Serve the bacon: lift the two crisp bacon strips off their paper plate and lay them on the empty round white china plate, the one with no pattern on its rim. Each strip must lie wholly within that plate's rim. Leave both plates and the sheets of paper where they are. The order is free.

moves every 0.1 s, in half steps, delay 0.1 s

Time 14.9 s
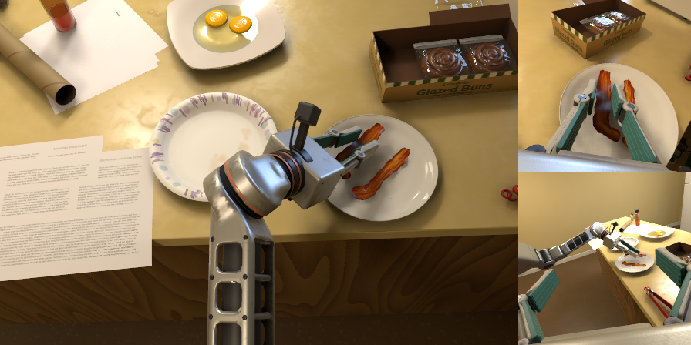C560 R623613297404511526526500597144e745663260 L529669356565550557566500425024e491654237

L500502500
L500514500
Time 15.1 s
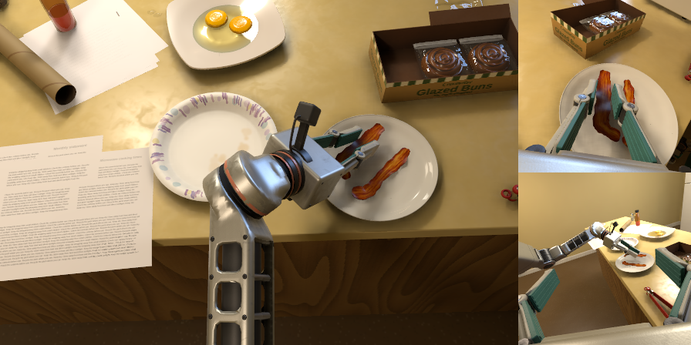C560 R623613297404511526526500597144e745663260 L529669356566550557566500424024e491654237

L499526498
L499532498
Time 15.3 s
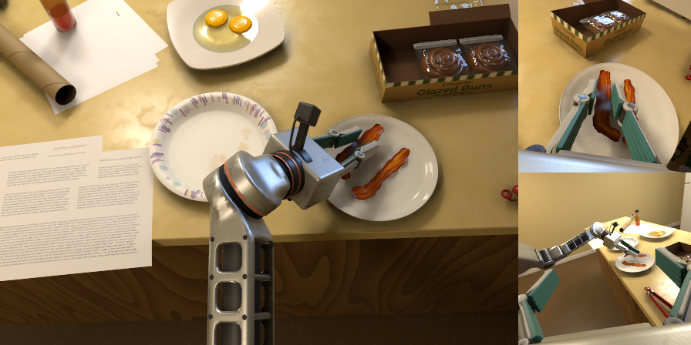C560 R623613297404511526526500597144e745663260 L529669356566550557566500424024e491654237

L500530500500500500507
L500520500
